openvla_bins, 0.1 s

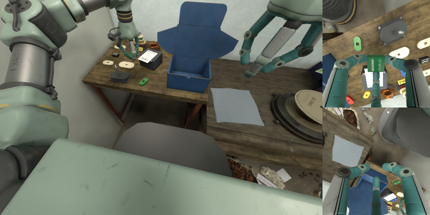R 212 -95 242, 0 53 85, -98 -17 11, 34, tips 0 -25 146, 22 13 147, -22 13 147. L -157 -283 570, -7 52 85, -99 -10 -2, 42, tips 0 29 146, 27 -16 146, -23 -14 146. Base. Camera 483, 0 -53 -85

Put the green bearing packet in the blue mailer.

128 128 128 128 128 128 62 128 128 128 128 128 128 128 128 128 145 129 126 127 139 147 50 128 128 128 128 128 128 128 128 128 128 128 128
